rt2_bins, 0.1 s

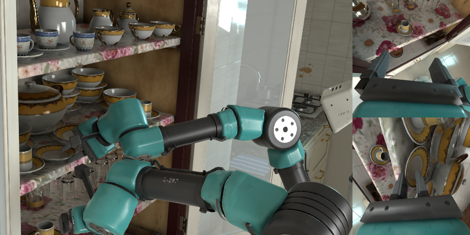R 649 137 1343, 78 13 -61, 60 10 79, 22. L 494 274 1258, 67 -50 -54, -59 -80 1, 94. Camera -114 1073 1815, 43 -85 -29, -88 -47 7

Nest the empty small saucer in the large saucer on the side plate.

0 128 128 128 128 128 128 255 128 128 128 128 128 128 0
